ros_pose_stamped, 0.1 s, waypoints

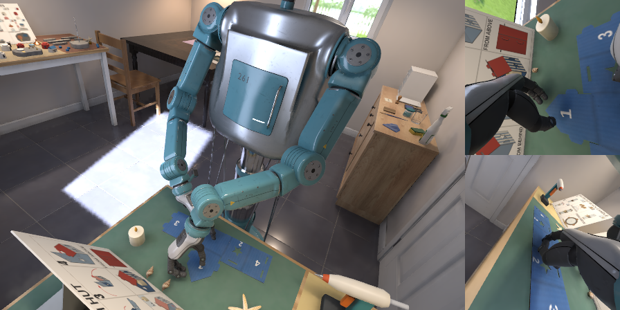R 363 33 -3, 9 17 -98, 15 97 19, 0, tips 33 78 94, 29 112 121, 5 40 64. L 484 123 35, -14 39 -91, -80 50 33, 40, tips 15 -20 124, 24 -74 126, 6 -75 125. Base. Camera 749 344 687, -69 -41 -59, -59 79 14
right_pose: {position: {x: 0.3632, y: 0.0328, z: -0.0030}, orientation: {x: 0.078, y: 0.992, z: 0.090, w: 0.040}}
right_gripper: {position: 0.0000}
right_thumb: {thumb_x: 0.0327, thumb_y: 0.0779, thumb_z: 0.0942}
right_index: {index_x: 0.0293, index_y: 0.1117, index_z: 0.1209}
right_middle: {middle_x: 0.0054, middle_y: 0.0401, middle_z: 0.0636}
left_pose: {position: {x: 0.4840, y: 0.1233, z: 0.0355}, orientation: {x: -0.452, y: 0.867, z: 0.209, w: 0.031}}
left_gripper: {position: 0.0399}
left_thumb: {thumb_x: 0.0148, thumb_y: -0.0196, thumb_z: 0.1243}
left_index: {index_x: 0.0236, index_y: -0.0744, index_z: 0.1257}
left_middle: {middle_x: 0.0063, middle_y: -0.0746, middle_z: 0.1253}
base: {forward: 0.0000, left: 0.0000, turn_left: 0.000}

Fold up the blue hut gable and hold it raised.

right_pose: {position: {x: 0.3628, y: 0.0282, z: -0.0135}, orientation: {x: 0.079, y: 0.994, z: 0.067, w: 0.040}}
right_thumb: {thumb_x: 0.0327, thumb_y: 0.0778, thumb_z: 0.0946}
right_index: {index_x: 0.0262, index_y: 0.0977, index_z: 0.1249}
right_middle: {middle_x: 0.0053, middle_y: 0.0401, middle_z: 0.0635}
left_pose: {position: {x: 0.4848, y: 0.1229, z: 0.0337}, orientation: {x: -0.455, y: 0.866, z: 0.206, w: 0.027}}
left_gripper: {position: 0.0402}
left_thumb: {thumb_x: 0.0149, thumb_y: -0.0195, thumb_z: 0.1243}
left_index: {index_x: 0.0236, index_y: -0.0745, index_z: 0.1257}
left_middle: {middle_x: 0.0063, middle_y: -0.0747, middle_z: 0.1253}
base: {forward: -0.0004, left: -0.0001, turn_left: 0.000}
